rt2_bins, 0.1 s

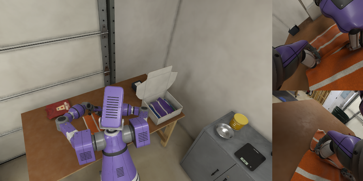R 409 18 14, 0 0 -100, -20 98 0, 0, tips 15 49 120, 22 56 124, 4 50 121, -13 53 122. L 550 40 14, 0 -1 -100, -20 98 -1, 0, tips 17 -48 120, 24 -57 125, 4 -52 123, -13 -53 121. Base. Camera -488 106 1390, 65 -28 -70, -32 -94 8

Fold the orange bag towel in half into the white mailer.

0 128 128 128 128 128 128 255 128 128 128 128 128 128 128 128 128 128 127 128 128 128 128 128 128 128 255 128 128 128 128 128 128 128 128 128 128 129 128 128 128 128
